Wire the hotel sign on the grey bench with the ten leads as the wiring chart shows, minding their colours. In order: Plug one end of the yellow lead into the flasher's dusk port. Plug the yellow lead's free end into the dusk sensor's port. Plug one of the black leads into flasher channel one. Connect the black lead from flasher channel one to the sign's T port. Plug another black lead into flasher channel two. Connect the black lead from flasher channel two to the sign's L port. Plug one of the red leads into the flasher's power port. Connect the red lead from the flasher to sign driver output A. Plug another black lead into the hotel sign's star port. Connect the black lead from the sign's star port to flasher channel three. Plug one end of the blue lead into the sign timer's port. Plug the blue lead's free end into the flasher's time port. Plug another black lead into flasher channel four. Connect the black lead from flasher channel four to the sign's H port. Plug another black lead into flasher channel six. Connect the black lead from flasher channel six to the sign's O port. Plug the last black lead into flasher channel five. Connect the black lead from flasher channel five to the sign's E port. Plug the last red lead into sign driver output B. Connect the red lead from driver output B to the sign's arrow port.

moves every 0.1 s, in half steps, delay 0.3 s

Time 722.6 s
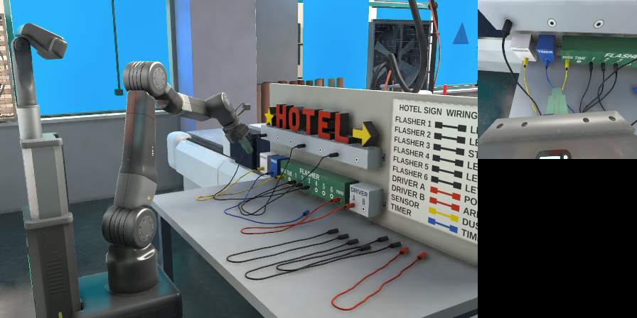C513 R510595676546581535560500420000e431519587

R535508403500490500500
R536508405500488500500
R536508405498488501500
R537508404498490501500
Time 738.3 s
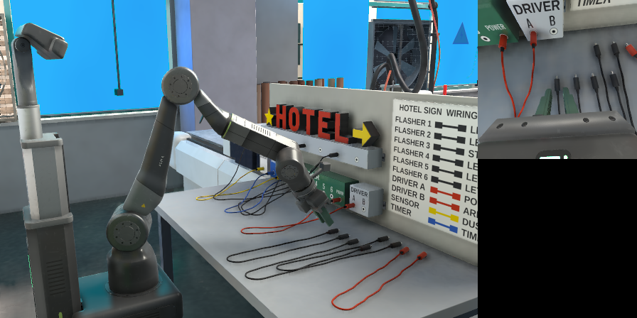C513 R564628570552582526544500410022e460524563

R515524508499502498500
R510514506
R502506504500500500500
hold
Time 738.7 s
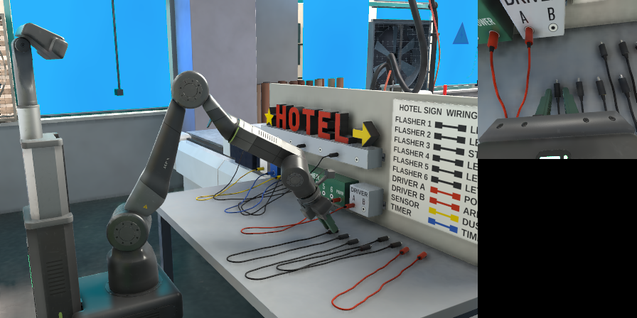C513 R568635572552582525544500410022e466526565

R497498499
R497498499500500500479
hold
R498498501
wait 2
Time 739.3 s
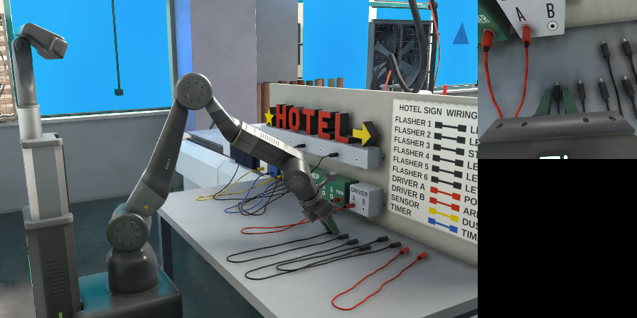C513 R569636573552582525544500410022e468528565

hold
hold
hold
R495490498
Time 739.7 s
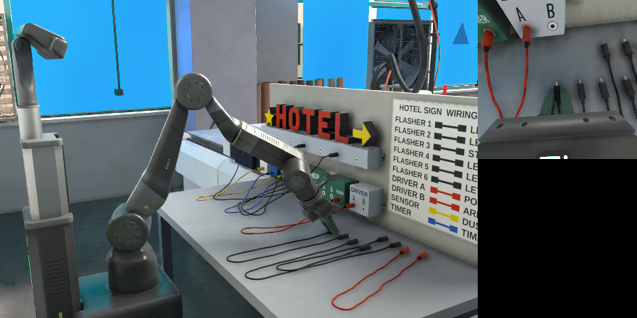C513 R569636573552582525544500410012e468528565

R489478496
R483460493
R478446491
R472430494
R468420498
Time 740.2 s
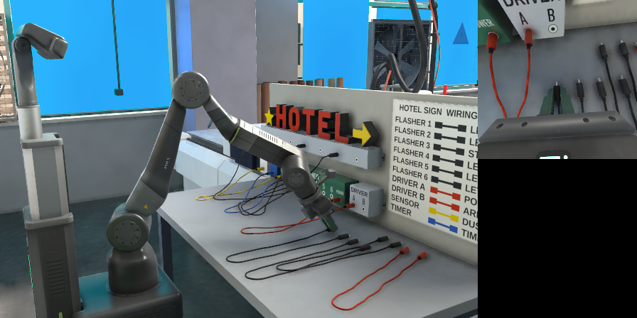C513 R568633572552582525544500410012e466527565

R465416510
R465418524
R463420538
R462422550
